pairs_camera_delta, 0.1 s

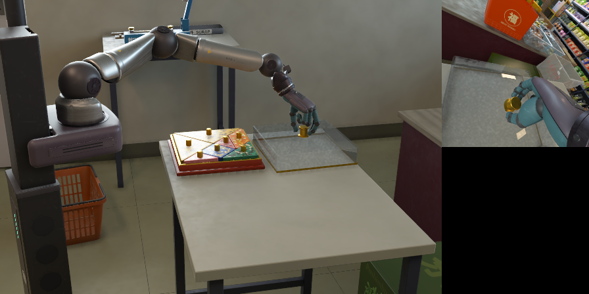R 268 -59 1958, 0 92 39, 93 15 -35, 34, tips 15 24 125, 22 73 126, 4 73 126, -10 40 66, -21 39 60. Base. Camera 792, 0 -92 -39

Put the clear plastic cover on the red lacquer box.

position x=+0 y=+0 z=+0 grip=-20 thumb thumb_x=+2 thumb_y=+13 thumb_z=-1 index index_x=+0 index_y=-10 index_z=-2 middle middle_x=+0 middle_y=-9 middle_z=-3 ring ring_x=+0 ring_y=+0 ring_z=-1 little little_x=+0 little_y=-1 little_z=-1 | base forward=+0 left=+0 turn_left=+0.0
